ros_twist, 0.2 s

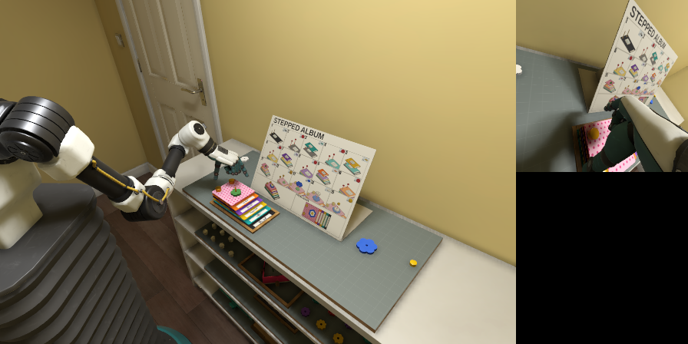R 477 -412 902, 0 0 -100, 15 -99 0, 71, tips 15 -12 123, 15 105 124, 7 44 75, -10 40 67, -21 39 60. Base. Camera -468 -675 1558, 82 14 -56, 11 -99 -8

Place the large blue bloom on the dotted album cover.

twist: {linear: {x: -0.010, y: -0.011, z: 0.066}, angular: {x: 0.00, y: 0.00, z: 0.00}}
gripper: {position: 0.049}
thumb: {thumb_x: 0.000, thumb_y: 0.086, thumb_z: -0.005}
index: {index_x: 0.001, index_y: -0.066, index_z: 0.005}
middle: {middle_x: 0.000, middle_y: 0.000, middle_z: 0.000}
ring: {ring_x: 0.000, ring_y: 0.000, ring_z: 0.000}
little: {little_x: 0.000, little_y: 0.000, little_z: 0.000}
cmd_vel: {linear: {x: 0.000, y: 0.000}, angular: {z: 0.00}}
